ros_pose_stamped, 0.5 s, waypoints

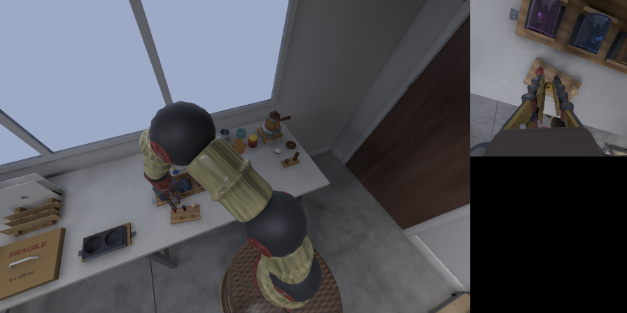R 492 275 951, 0 0 -100, 32 -95 0, 14. Base. Camera 45 166 1807, 55 -25 -80, -41 -91 0
pose: {position: {x: 0.4923, y: 0.2747, z: 0.9507}, orientation: {x: -0.987, y: -0.161, z: 0.001, w: 0.001}}
gripper: {position: 0.0136}
base: {forward: 0.0000, left: 0.0000, turn_left: 0.000}

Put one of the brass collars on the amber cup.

pose: {position: {x: 0.5710, y: 0.1520, z: 0.9653}, orientation: {x: -1.000, y: -0.023, z: 0.003, w: -0.002}}
gripper: {position: 0.0089}
base: {forward: 0.0000, left: 0.0001, turn_left: 0.000}
